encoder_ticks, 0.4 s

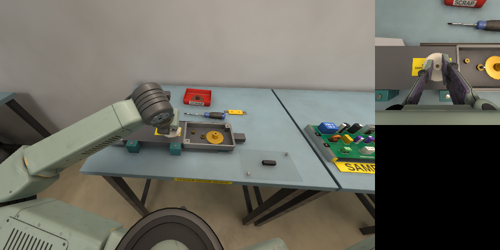R joints -65 91 60 144 95 89 -58, 610 -71 79, 52 -20 -83, -36 -93 0, 19. Torso joints 586. Base. Head -17 45. Camera 234 -24 458, 68 -21 -71, -29 -96 0
1313,3079,2733,3682,3124,3064,1392,19,586,0,0,2048,1855,2560

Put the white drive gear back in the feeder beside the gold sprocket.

1357,3107,2707,3675,3101,3082,1348,0,586,0,0,2048,1855,2560
